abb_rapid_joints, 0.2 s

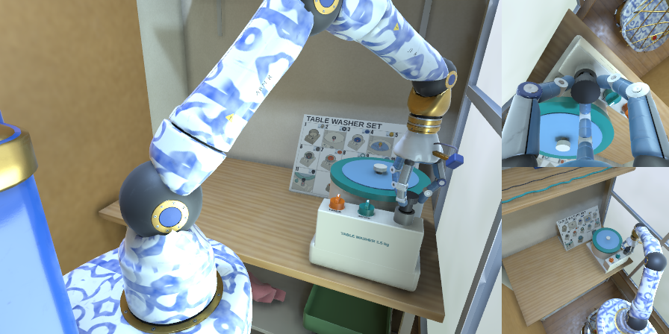R joints 39 34 1 84 -1 62 -139, 466 -324 233, -1 0 -100, -19 98 0, 34, tips 0 -25 146, 22 13 146, -21 11 146. Torso joints 589. Base. Camera -246 -285 569, 83 40 -39, 43 -90 0
MoveAbsJ [39.1,34.3,1.1,84.1,-1.3,62.2,-138.7], vmax, fine, tool0;
g_MoveTo 33.7;
Set_thumb [0.0,-25.3,145.9];
Set_index [22.3,12.8,146.4];
Set_middle [-20.6,11.4,146.1];
Set_torso [588.9];
Set_base [0.0,0.0,0.0];

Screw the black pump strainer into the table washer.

MoveAbsJ [39.1,34.7,1.1,84.6,-1.3,61.2,-138.7], vmax, fine, tool0;
g_MoveTo 19.1;
Set_thumb [0.0,-11.4,140.7];
Set_index [3.3,1.6,137.1];
Set_middle [-2.1,0.9,136.4];
Set_base [-0.1,-0.1,0.0];
